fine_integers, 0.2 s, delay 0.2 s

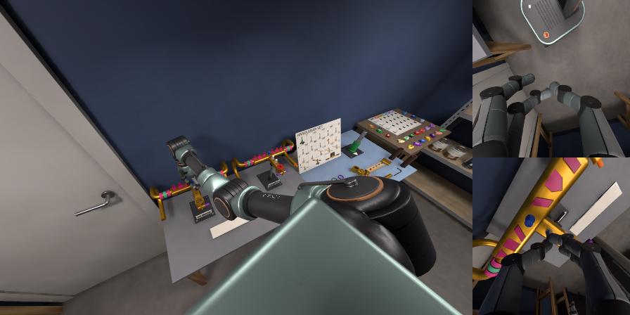R 576 -139 1037, -15 3 -99, -85 -52 12, 0, tips 0 -6 144, 12 3 142, -12 19 146. L 189 269 943, -1 -2 -100, -81 58 0, 8, tips 0 6 144, 12 -33 146, -12 -5 145. Base. Head -38 47. Camera 107 -47 1694, 54 -42 -73, -61 -79 0
57598,-13898,103696,26835,-15206,-2336,49,0,-625,14392,1151,340,14235,-1152,1928,14615,18904,26942,94336,14261,-27759,215,791,0,585,14378,1152,-3335,14649,-1152,-498,14479,0,0,0,-6576,8215

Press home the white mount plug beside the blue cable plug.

57404,-13864,103445,26817,-15206,-2449,0,0,-527,14431,1151,303,14387,-1151,1941,14610,19168,26885,94326,14248,-27730,179,694,0,530,14361,1151,-3302,14644,-1151,-446,14457,-2,8,3,-6574,8216
